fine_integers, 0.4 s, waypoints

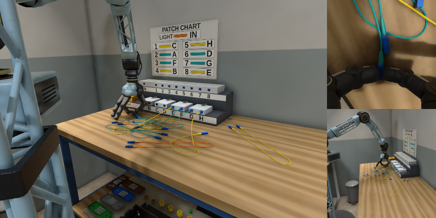R 725 -324 16, 0 3 -100, -31 95 3, 3, tips 0 -16 157, 30 110 168, 0 10 159, -30 110 168. Base. Camera -366 -271 347, 94 -19 -28, -21 -98 -4
72548,-32364,1557,-4879,31024,429,266,0,-1554,15727,3035,11026,16823,0,1042,15918,-3034,11016,16821,0,0,0

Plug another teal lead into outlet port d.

70771,-27768,2278,-10176,29764,426,89,0,-1203,15573,3034,9737,17507,0,531,15671,-3034,9742,17501,2,-2,1
